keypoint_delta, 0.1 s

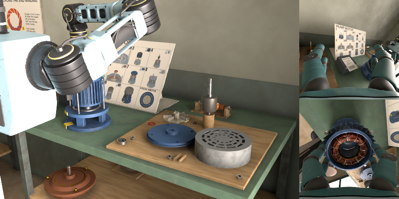R -239 289 1133, 5 100 3, 85 -6 52, 103, tips 19 -58 132, 19 61 131, -19 61 131, -19 -58 132. L -515 209 1337, 93 7 35, 36 -32 -88, 112, tips 19 66 131, 19 -66 131, -19 -66 131, -19 66 131. Base. Camera 472, 0 32 95, 100 1 0

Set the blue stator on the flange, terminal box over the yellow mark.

R499501498512499509487502494t499535501i500443496m500444497r500553496 L499500499501499500501499500 B500500500
